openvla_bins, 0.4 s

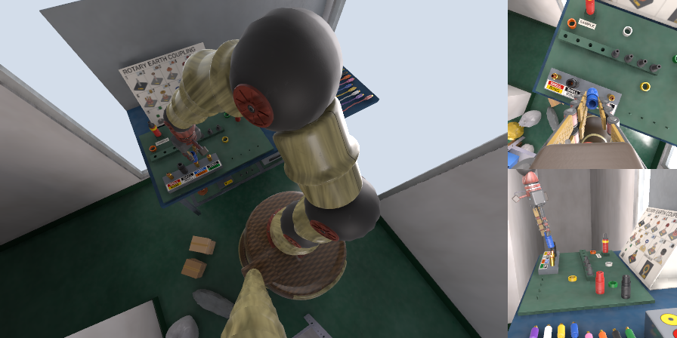R -256 -65 793, -18 29 94, 61 -72 33, 23. Camera 1737, 0 -42 -91

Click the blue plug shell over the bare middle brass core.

128 137 147 129 126 129 26
